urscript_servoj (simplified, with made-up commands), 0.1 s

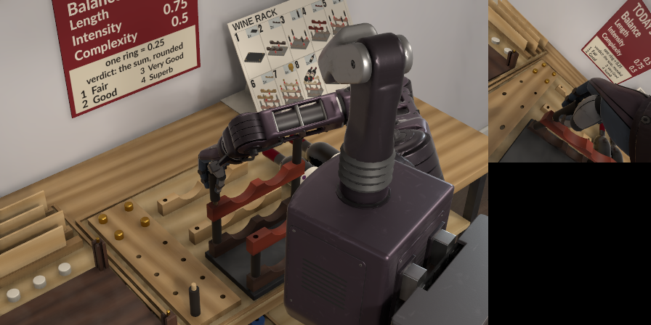R joints 63 59 -82 109 -143 66 -107, 516 -243 219, 0 0 -100, 98 -20 0, 13, tips 12 26 104, 20 50 106, 5 54 105, -9 36 47, -18 35 43. Torso joints 865. Base. Camera -299 670 1209, 50 -62 -61, -78 -62 -1
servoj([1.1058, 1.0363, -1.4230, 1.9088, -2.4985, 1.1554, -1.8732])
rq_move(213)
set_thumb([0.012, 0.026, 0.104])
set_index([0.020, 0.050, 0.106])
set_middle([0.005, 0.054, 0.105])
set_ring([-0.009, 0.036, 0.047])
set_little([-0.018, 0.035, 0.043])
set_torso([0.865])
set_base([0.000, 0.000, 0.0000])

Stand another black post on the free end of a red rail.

servoj([1.0988, 1.0339, -1.4251, 1.9025, -2.5062, 1.1482, -1.8704])
rq_move(255)
set_thumb([0.014, 0.040, 0.100])
set_index([0.019, 0.044, 0.103])
set_middle([0.005, 0.046, 0.102])
set_base([0.000, 0.000, -0.0001])
